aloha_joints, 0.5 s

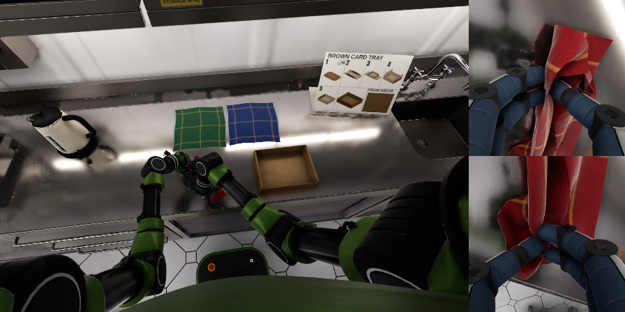R joints -35 8 81 25 -91 85, 430 36 37, 17 -20 -96, 63 -73 26, 0, tips 0 -11 143, 12 0 146, -12 1 146. L joints 1 1 83 51 -55 109, 547 134 37, 17 -19 -97, 62 -74 26, 0, tips 0 8 146, 12 -9 147, -12 -6 147. Torso joints 840. Base. Camera 98 -9 928, 48 -7 -88, -15 -99 0
[0.020, 0.024, 1.443, 0.885, -0.958, 1.909, 0.00, 0.000, 0.008, 0.146, 0.012, -0.009, 0.147, -0.012, -0.006, 0.147, -0.614, 0.143, 1.408, 0.428, -1.589, 1.477, 0.00, 0.000, -0.011, 0.143, 0.012, 0.000, 0.146, -0.012, 0.001, 0.146, 0.840, 0.000, 0.000, 0.000]

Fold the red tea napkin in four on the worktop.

[-0.015, 0.049, 1.515, 0.827, -1.005, 2.017, 0.00, 0.000, -0.023, 0.126, 0.012, 0.016, 0.134, -0.012, 0.019, 0.133, -0.571, 0.141, 1.507, 0.432, -1.690, 1.497, 0.00, 0.000, 0.013, 0.129, 0.012, -0.020, 0.133, -0.012, -0.019, 0.134, 0.840, 0.000, 0.000, 0.000]
